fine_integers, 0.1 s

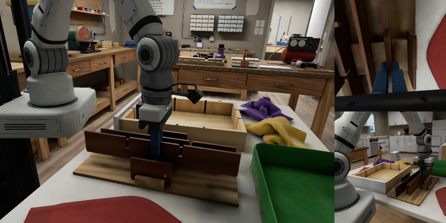R 428 -316 78, 0 0 -100, -31 -95 0, 6. Camera 411 -771 345, 8 93 -35, 100 -8 3
42753,-31614,7822,30990,-4984,34,560

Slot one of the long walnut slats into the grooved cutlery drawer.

42912,-30887,12898,31119,-4034,57,23
